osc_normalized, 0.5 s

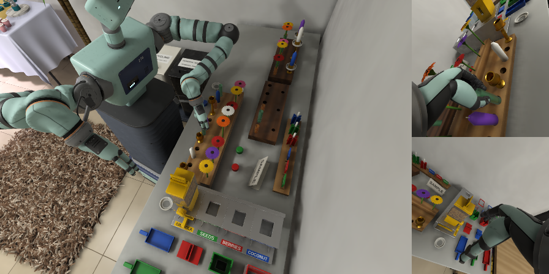R 429 -366 392, -2 6 -100, 100 -2 -2, 81, tips 13 -10 103, 18 89 104, 3 90 105. L 420 8 89, 0 0 -100, -88 48 0, 13, tips 13 -27 104, 18 -52 105, 4 -54 105. Base. Camera 793 -448 898, -34 43 -84, 85 53 -7

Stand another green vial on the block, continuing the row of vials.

[0.000, 0.000, 0.000, 0.000, 0.000, 0.000, -1.00, 0.000, 0.000, 0.000, 0.000, 0.000, 0.000, 0.000, 0.000, 0.000, 0.004, -0.001, 0.177, 0.000, 0.000, 0.000, 1.00, 0.005, -0.019, 0.000, -0.005, 0.011, -0.008, -0.001, 0.013, -0.003, 0.000, 0.000, 0.000]
